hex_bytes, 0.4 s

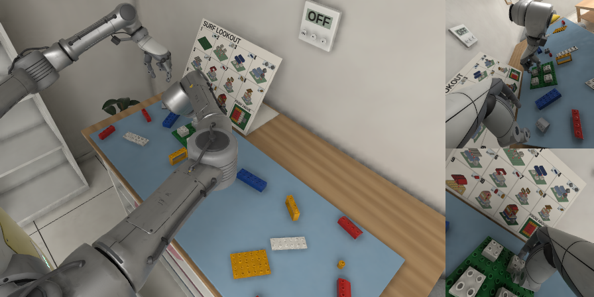R -55 743 790, 0 100 0, 79 0 61, 14, tips 15 30 133, 16 72 135, 7 49 68, -11 47 60. L -235 639 975, 0 100 0, -94 0 34, 28, tips 14 -20 134, 16 -82 135, 7 -47 80, -11 -44 71. Base. Camera 1585, 0 73 69, 100 0 0

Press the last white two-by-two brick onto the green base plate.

7FD7F9832800800800FFF81B7B88177FA84882D8008008008008008008058017FC800800800B9B800800800800800800800800800800800800800800800
